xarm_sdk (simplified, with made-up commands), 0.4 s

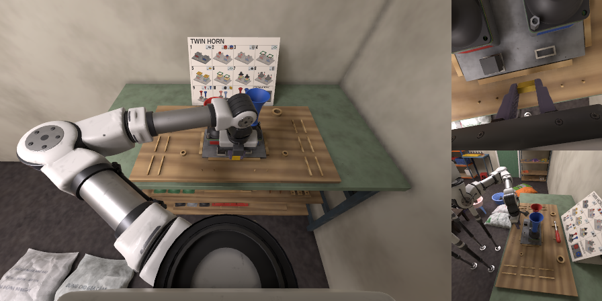R 600 -37 936, 14 0 -99, -1 -100 0, 29. Base. Head 0 52. Camera 245 0 1424, 61 0 -79, 0 -100 0
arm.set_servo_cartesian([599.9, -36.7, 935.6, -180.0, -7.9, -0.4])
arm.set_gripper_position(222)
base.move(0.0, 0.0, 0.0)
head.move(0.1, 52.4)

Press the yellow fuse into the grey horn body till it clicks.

arm.set_servo_cartesian([648.0, -79.6, 930.1, -180.0, -8.0, -0.4])
arm.set_gripper_position(114)
